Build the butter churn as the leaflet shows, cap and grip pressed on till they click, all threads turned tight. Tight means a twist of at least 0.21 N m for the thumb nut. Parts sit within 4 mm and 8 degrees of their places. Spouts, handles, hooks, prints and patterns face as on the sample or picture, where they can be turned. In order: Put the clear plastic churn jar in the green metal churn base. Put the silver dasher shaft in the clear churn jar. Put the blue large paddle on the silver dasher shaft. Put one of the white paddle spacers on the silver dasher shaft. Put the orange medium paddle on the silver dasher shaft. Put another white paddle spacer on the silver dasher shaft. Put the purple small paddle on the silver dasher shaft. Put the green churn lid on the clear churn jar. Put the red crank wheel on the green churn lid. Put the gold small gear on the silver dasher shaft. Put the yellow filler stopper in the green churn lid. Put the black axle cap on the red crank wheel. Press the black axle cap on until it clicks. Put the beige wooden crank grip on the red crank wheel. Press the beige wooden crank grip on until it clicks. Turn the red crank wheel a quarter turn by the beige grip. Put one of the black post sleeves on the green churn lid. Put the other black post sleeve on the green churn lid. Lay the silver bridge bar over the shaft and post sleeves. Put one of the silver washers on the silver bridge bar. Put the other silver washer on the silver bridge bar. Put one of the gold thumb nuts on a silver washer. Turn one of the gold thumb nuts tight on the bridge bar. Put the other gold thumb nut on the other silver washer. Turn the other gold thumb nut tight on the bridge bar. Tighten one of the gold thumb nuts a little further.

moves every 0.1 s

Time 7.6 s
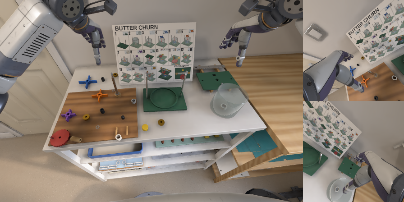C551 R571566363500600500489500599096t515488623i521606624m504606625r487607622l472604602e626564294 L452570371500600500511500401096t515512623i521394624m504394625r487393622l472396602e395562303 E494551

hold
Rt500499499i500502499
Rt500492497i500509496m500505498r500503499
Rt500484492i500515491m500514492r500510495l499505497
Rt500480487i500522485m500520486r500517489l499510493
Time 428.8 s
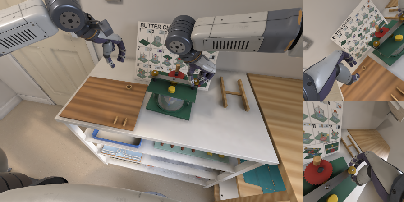C551 R544590353500600500597500526021t504529623i527565625m505566625r490541557l478541552e587524303 L467576366500600500449500414031t515476624i524431625m506430626r490460566l479461559e382543306 E512551

Rt509484501i497514500m501516500r500499504l501498505
Rt507492501i497508500m501507500r500499507
Rt504499500i498500500l500500503
Rt502502500m500497500l500500503
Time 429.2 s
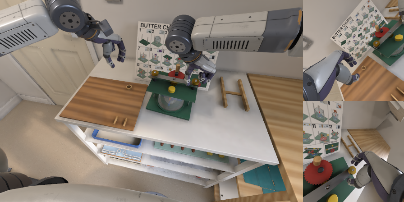C551 R544590353500600500597500526050t513514624i525579625m506580625r491540563l479539556e587524303 L467576366500600500449500414031t515476624i524431625m506430626r490460566l479461559e382543306 E512551

Rr499500502l500500502
Rm500499500
Rl500500501
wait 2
R500491500e496487496 L494500501500498500500
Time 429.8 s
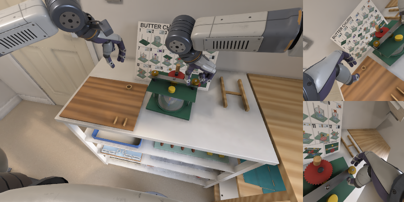C551 R544590353500600500597500526046t514516624i524577625m506577625r490540566l478539559e587524303 L467576366500600500449500414031t515476624i524431625m506430626r490460566l479461559e382543306 E512551

R499483500500498500500t501504500i500497500m500497500e494478493 L487500501500497500500
R495479501500491500500t501509499i499496499m500496499e497478491 L477500502500494500500
R490483502500482500500t500503500i500498500m500497500e501486493 L472500502500493500500
R486487505500473500500t501511499i499494500m500495499r500501499l501500499 L474500503500493500500
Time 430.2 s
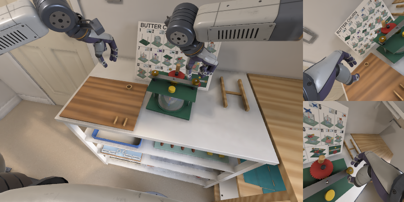C551 R542582354500600500591500541037t515522624i524574625m506574625r490540566l478539559e586516300 L458576367500600500457500410031t515476624i524431625m506430626r490460566l479461559e379544302 E512551

R484490506500468500500t500498501i500501501m500501501r500501500l501500500 L481500503500495500500
R483494506500466500500t500497501i500501501m500501501r500500501 L490500501
R482495506500465500500i501502500e512499494
R481496506500465500500e513500494
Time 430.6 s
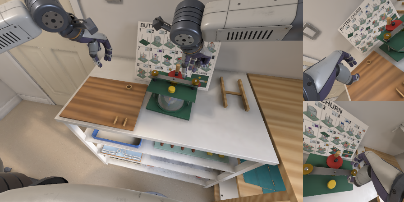C551 R534580356500600499562500578039t515520625i524574626m506574626r490540566l479539559e590515298 L454576367500600500459500409031t515476624i524431625m506430626r490460566l479461559e376545299 E512551

R482497506500465501500e514503494
R482498506500465501500e515507495
R483499507500465501500e515509496
R482499506501465500500
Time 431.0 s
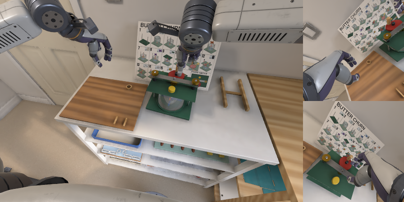C551 R527579359500600499519501598039t515520625i524573625m506574626r490540566l479539559e595517296 L454576367500600500459500409031t515476624i524431625m506430626r490460566l479461559e376545299 E512551

R482500506501465500500
R482500506500465500500
R482501506500465501500
R482501506500466501500e505515503
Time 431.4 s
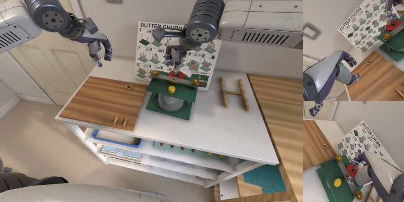C551 R520579361500600500471500596039t515520625i524573625m506574626r490540566l479539559e599523297 L454576367500600500459500409031t515476624i524431625m506430626r490460566l479461559e376545299 E512551

R482501506500465501500e502516505
R482501507500465500500
R482503506501465500500
R482504506501465500500
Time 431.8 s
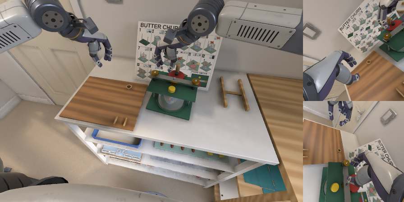C551 R513580364500600500431500572039t515520625i524573625m506574626r490540566l479539559e599530300 L454576367500600500459500409031t515476624i524431625m506430626r490460566l479461559e376545299 E512551

R482505506500465500500
R483506506500466500500
R484507505500469500500
R488507504500475500500e479516512
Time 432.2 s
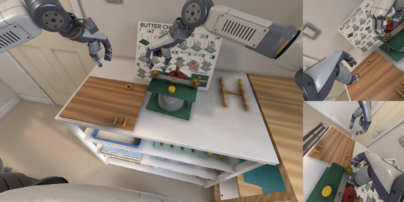C551 R506582366500600499406500535039t515520625i524573625m506574626r490540566l479539559e591541306 L454576367500600500459500409031t515476624i524431625m506430626r490460566l479461559e376545299 E512551

R492506503501483500500e485509508
R496504502501491500500 L500500500
hold
hold
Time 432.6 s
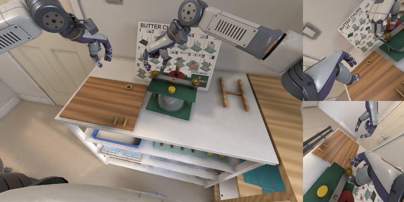C551 R504584366500600500403500524039t515520625i524573625m506574626r490540566l479539559e587544308 L454576367500600500459500409031t515476624i524431625m506430626r490460566l479461559e376545299 E512551

hold
R500508500
R500515499t500506500i500495500m500494500
R500517499
R500512500t500506500i500495500m500494500
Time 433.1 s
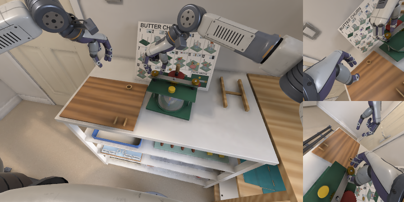C551 R504587366500600500403500524034t515522625i524571625m506571626r490540566l479539559e588546308 L454576367500600500459500409031t515476624i524431625m506430626r490460566l479461559e376545299 E512551

R500507500t500505500i500495500m500494500
Rt500505500i500495500m500494500
Rt500500499i500495500m500494500
Ri499495500m500499499
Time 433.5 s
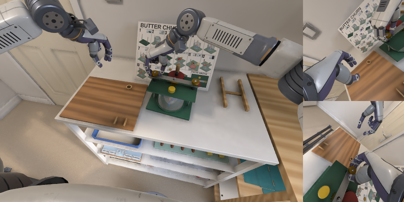C551 R504590366500600500403500525024t515526625i524565626m506565627r490540566l479539559e588547308 L454576367500600500459500409031t515476624i524431625m506430626r490460566l479461559e376545299 E512551

Rt501515496i499494498m500492496r500501499l500500499
R501501500t503530490i498488495m499486493r500500497l500500497
Rt503535487i498486495m499484493
R501500500500509500500t502527490i498488496m499486494r500500497e505489497
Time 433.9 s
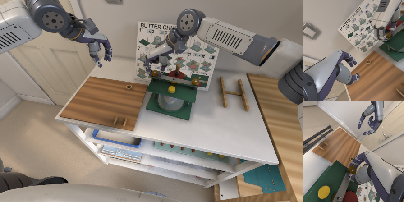C551 R504590366500600500403500525020t516529624i524564625m505565625r490540564l479539557e588548308 L454576367500600500459500409031t515476624i524431625m506430626r490460566l479461559e376545299 E512551

R500500501500525500500t502526491m500486494r500500497l501501498
R500500500500539500500l501501498e511464490
R500500500500544500500t504529488i497487495m500483493r500500497l501501498
R501500501500545500500t506533486i497486495m499481492r500500497l500500498
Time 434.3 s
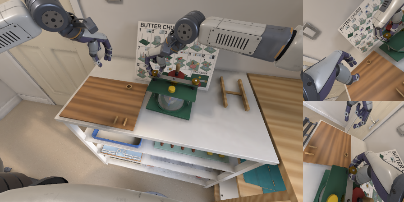C551 R504589366500600500418500557020t512529624i524562625m506566626r490540561l479540555e591535305 L454576367500600500459500409031t515476624i524431625m506430626r490460566l479461559e376545299 E512551

R501500502500541500500t508535484i497485494m499478490l500500498
R501500502501528500500t508533486i498486495m499480491r500501497l500500498e491483499
R502500502501513500500m499479491l500501498
Rt510536484i497486495m497478490
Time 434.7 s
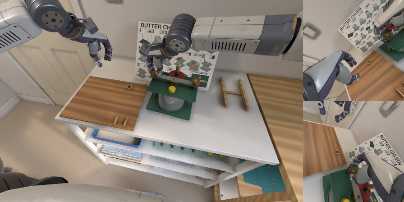C551 R504589366500600501452499587019t511530624i525561624m508566626r490541557l479541552e588528304 L454576367500600500459500409031t515476624i524431625m506430626r490460566l479461559e377545299 E512551

Rr500501499
Rl500501499
Rt505519494i499492498m500488496
Rt499500500i501500500m502500500r500499500l500500501
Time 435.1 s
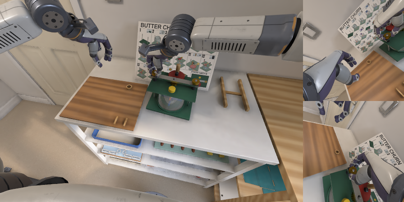C551 R504589366500600501452499588019t513530624i524562625m506566626r490541557l478542551e588528304 L454576367500600500459500409031t515476624i524431625m506430626r490460566l479461559e376545299 E512551

Rt499498500i501502500m502502500l500499501
Rt499496500i500504500m501504500
Rt500493499i500508499m500507499r500500502l500500501
Rt501493500i499508500m499505499r500500504l500500503
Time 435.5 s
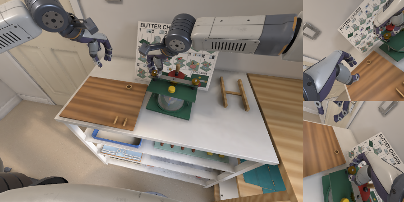C551 R504589366500600501452499588029t512525624i525567625m508570626r490540557l478541552e588528304 L454576367500600500459500409031t515476624i524431625m506430626r490460566l479461559e376545299 E512551

Rt502496500i498507500m499502499r500499504l500500504
Rt502500501i499502501m499499500r500500506l501498505
R499500499499496500500l501499503
R500500499499489500500t501501500i500498500
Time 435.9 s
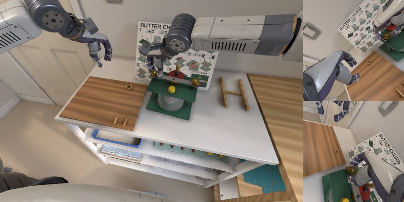C551 R504589366500600500452500588036t514521624i524573625m507572625r490540563l478540557e588528304 L454576367500600500459500409031t515476624i524431625m506430626r490460566l479461559e376545299 E512551

R500500500500487500500t501506500i500495500m500495500r500500502l501499502
R501500501501491500500i500495500
R500500500i500495500m500495500l500499502
Rt500505500i500495500m500495500l500500501
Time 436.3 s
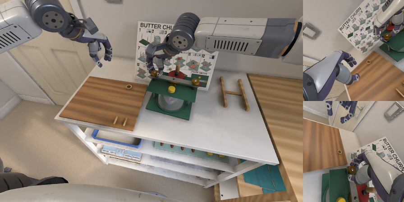C551 R504590366500600500440500580026t515527625i524568626m506568625r490540566l479539559e590531304 L454576367500600500459500409031t515476624i524431625m506430626r490460566l479461559e376545299 E512551

Rt500505500i500494500m500495500
Rt500506498i499497499m500497499
Rt502521493i498491497m499491496r500501498l500501498
Rt504533486i497485494m499485492r500500497
R500500500499510500500t504536484i497482494m499482492l501500497
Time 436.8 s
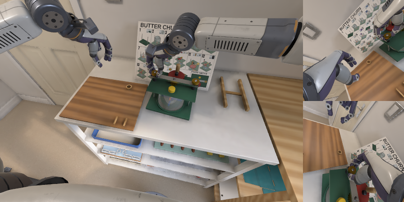C551 R504590366500600500440500580021t515529624i524565625m506566625r490541564l479540558e590531304 L454576367500600500459500409031t515476624i524431625m506430626r490460566l479461559e376545299 E512551

R500500500499527500500t504536484i498481494m500481492r500500497l501500498e490496503
R500500500500541500500r500500497l501500498
R500500500500548500500m499481491l500500498
R500500500500551500500t509535484i496484494m498480491r500500497l500500498
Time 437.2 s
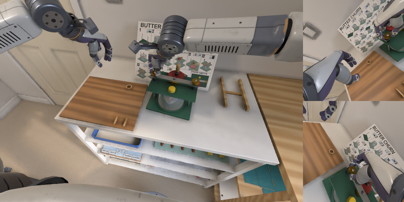C551 R504590366500600500482500598018t509531623i526562625m507566625r491540561l479540555e583528306 L454576367500600500459500409031t515476624i524431625m506430626r490460566l479461559e376545299 E512551

R500500501500552500500e455488508
R501500501500545499500t515534485r499501497l500501498
R502499500500527499500
Rt517534484l500501498
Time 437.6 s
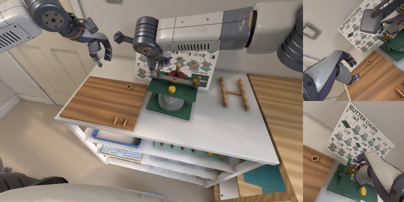C551 R504589366500600500538500592017t507531623i526562625m506566625r490541558l479541553e570524308 L454576367500600500459500409031t515476624i524431625m506430626r490460566l479461559e377545299 E512551

hold
R502499500499501500500t518535484i495484494r500501499l500501498
hold
hold
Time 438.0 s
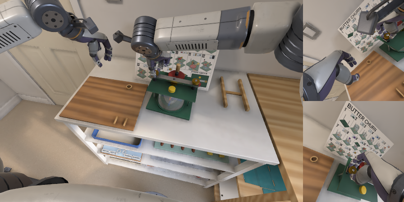C551 R504589366500600500539500592018t509531623i526562625m506566625r490541557l478541551e569524308 L454576367500600500459500409031t515476624i524431625m506430626r490460566l479461559e376545299 E512551

Rt516531487i495485494m499483492r500501499
Rt507513496i498494498m500492497
Rt499499500i500501500m500501500r500499500
Rt499498500i500503500m500503500r500499501
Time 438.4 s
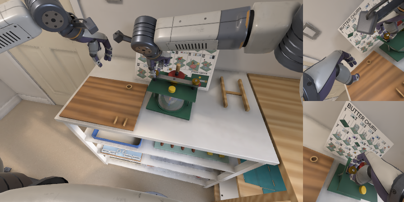C551 R504589366500600500539500592019t510530624i526563625m506566625r490542556l478542551e569524308 L454576367500600500459500409031t515476624i524431625m506430626r490460566l479461559e376545299 E512551

Rt500496500i500505500m500504500
R501500499t503488500i500511500m500512500r500499502l500499501
Rt505488500i498511500m500507500r500499506l501498505
Rt505492501i498507500r500500505l500499504
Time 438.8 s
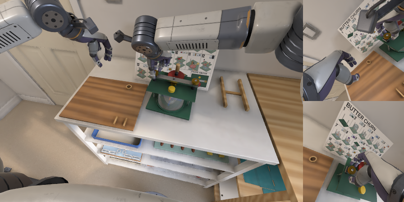C551 R504589366500600500540500592040t511519624i526574625m506576626r490540559l478541552e569524308 L454576367500600500459500409031t515476624i524431625m506430626r490460566l479461559e376545299 E512551

Rt503499501r500500503l500499503
Rt502501500i499499500m500499500r500500502l501498503
Rr500500502l501498503
Rr500500502
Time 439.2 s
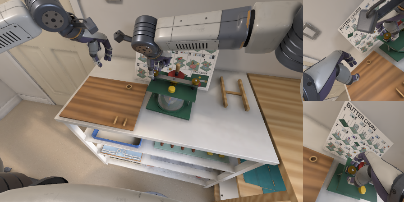C551 R504589366500600500540500592042t514518624i524575625m506575625r490540563l479539556e569524308 L454576367500600500459500409031t515476624i524431625m506430626r490460566l479461559e376545299 E512551

Rr500500502
Rr500500502l500501501
hold
Rl500501501
R500500500500494500500l500500501
R500500500500479500500
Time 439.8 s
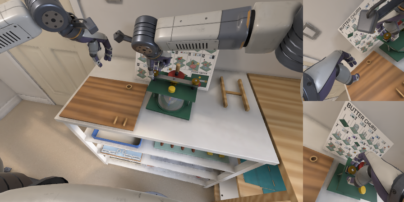C551 R504589366500600500539500592042t515518624i524575625m506575625r490540566l479539559e569524308 L454576367500600500459500409031t515476624i524431625m506430626r490460566l479461559e376545299 E512551

R501500500500471500500e527501495
R502500500501480500500
R501499500501492500500
hold
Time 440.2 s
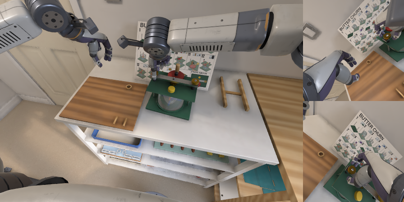C551 R504589366500600500512500599042t515518624i524575625m506575625r490540566l479539559e576525307 L454576367500600500459500409031t515476624i524431625m506430626r490460566l479461559e376545299 E512551

Rt500504500i500495500m500495500
hold
Rt500504500i500495500m500495500
Rt500504500i500495500m500495500
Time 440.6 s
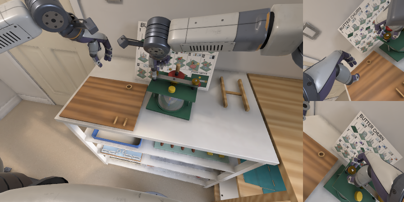C551 R504589366500600500512500599033t515522624i524570625m506570625r490540566l479539559e576525307 L454576367500600500459500409031t515476624i524431625m506430626r490460566l479461559e376545299 E512551

Ri500495500m500495500
Rt500503500i500495500m500495500
Rt500503500i499500500m500494500
Rt500504501m500500499
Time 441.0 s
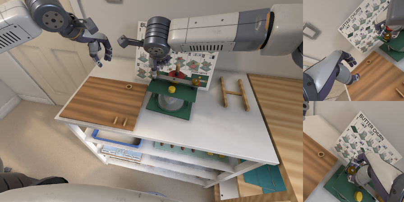C551 R504589366500600500512500599026t515525624i524567626m506566626r490540566l479539559e576525307 L454576367500600500459500409031t515476624i524431625m506430626r490460566l479461559e376545299 E512551

Rt500504500m500501499
Rt500505500
Rt500504499i500497499m500496499
Rt501514496i500491498m500490497r500500498l500501498
Rt502523492i499486496m499486495r500500497l501500497
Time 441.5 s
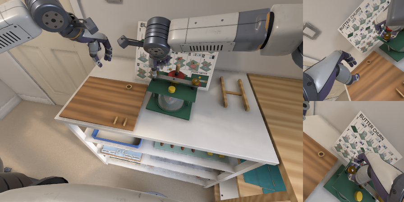C551 R504589366500600500512500599022t515529624i524567625m506565625r490540565l478539558e576525307 L454576367500600500459500409031t515476624i524431625m506430626r490460566l479461559e376545299 E512551

Rt503527490i498485496m499485494l501501497
R499500500500508500500t503528489i498485495r500500497l501501497
R499500500499530501500r500500497
R499500501500549501500t503525491i498486496m500488495l500500498e458513512
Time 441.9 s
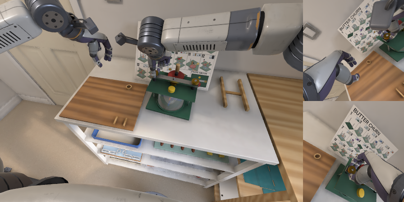C551 R504589366499600500535501594019t512530624i525565625m505564625r490540561l479540555e572525308 L454576367500600500459500409031t515476624i524431625m506430626r490460566l479461559e376545299 E512551

R498500501500560500500t505528488i497485495m500487494r500500497l500500498e451533516
R499500500500553499500t509532486i497484494m500484493l500500498e457537513
R500500499500532499500t515535484i497484494m500481491r500501497l500501498
Rt519534485l500501498
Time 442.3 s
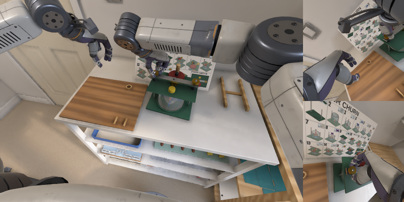C551 R504590366500600500580500559016t505533622i525562624m507565625r490541558l479541552e558535312 L454576367500600500459500409031t515476624i524431625m506430626r490460566l479461559e376545299 E512551

R500499499500503500500t520533485m498480491
Ri495484494r499501499l500501499
Rt517529488i496486495m498483492
Rt507512497i498493498m501495498r500501500
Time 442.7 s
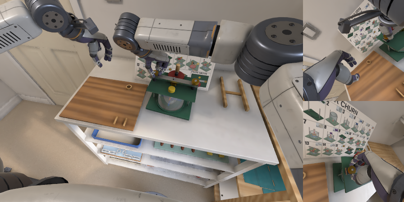C551 R504590366500600500581500559015t507533623i526564625m504561624r490542557l478542551e557536312 L454576367500600500459500409031t515476624i524431625m506430626r490460566l479461559e376545299 E512551

Rt499499500i500499500m504504501r501499501l500499500
Rt499497500i500502500m503506501
Rt499495500i500504500m503508501
Rt504490501i499507500m501509500r500499502l501499503
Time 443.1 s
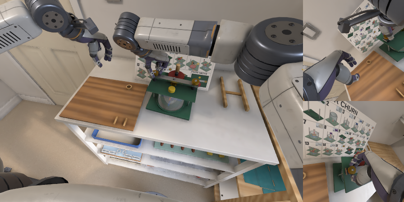C551 R504590366500600500581500558023t505529623i526567625m507568625r491541558l478541551e557536312 L454576367500600500459500409031t515476624i524431625m506430626r490460566l479461559e376545299 E512551

Rt508490501i498507500m500508500
Rt508495501i498503500m499502500r499501505l500499503
R501500500500498500500m499498500r499500504l500499505
R501500500500482500500m499497500
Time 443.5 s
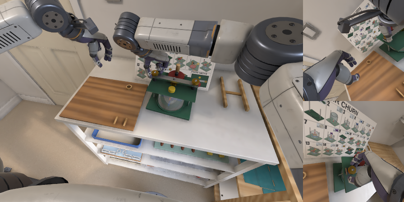C551 R504590366500600500580500560035t514522624i524572625m507572625r490540563l478539557e557536312 L454576367500600500459500409031t515476624i524431625m506430626r490460566l479461559e376545299 E512551

R501500500500462500500t501501500r500499503
R501500500500447500500r500500502l500500502e552508496
R501500500500444500500t501500500r500500502
R501500500500459500500
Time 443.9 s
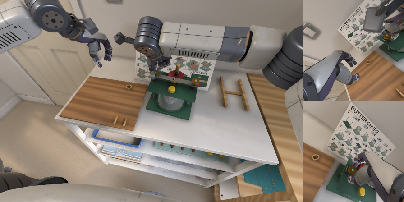C551 R504590366500600500524500597034t514522624i524572625m506572625r490540565l478539559e573538311 L454576367500600500459500409031t515476624i524431625m506430626r490460566l479461559e376545299 E512551

Rr500500501
R498500500500496501500
Rt500502500i499497500m500497500
R500500500t500504500i499496500m500495500
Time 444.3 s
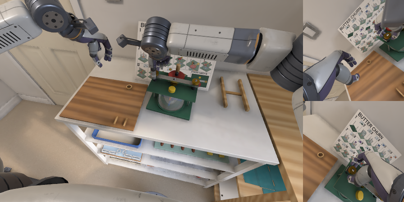C551 R504589366500600500516500599032t515523624i524570625m506570625r490540566l478539559e578539310 L454576367500600500459500409031t515476624i524431625m506430626r490460566l479461559e376545299 E512551

R501500500500500500500i500496500m500495500
R501500500t500503500i500496500m500495500
Rt500503500i500496500m499500500
Rt500503500i500501500m500501499
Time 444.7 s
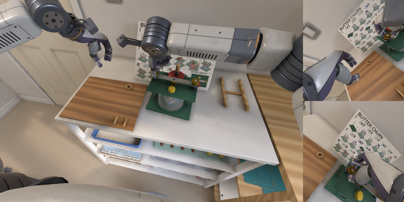C551 R504589366500600500516500599025t515527624i524567625m506567626r490540566l478539559e578539310 L454576367500600500459500409031t515476624i524431625m506430626r490460566l479461559e376545299 E512551

Rt500503500i500501500
Ri500498499m500497499
Rt502513497i499491498m500491498r500501498l501500498
Rt502522493i498487497m499487496r500500497
R500500500500501500500t503525491i498487496m499487495l501501497
R500500500500518500500t503526490i498487496m500487495r500500497
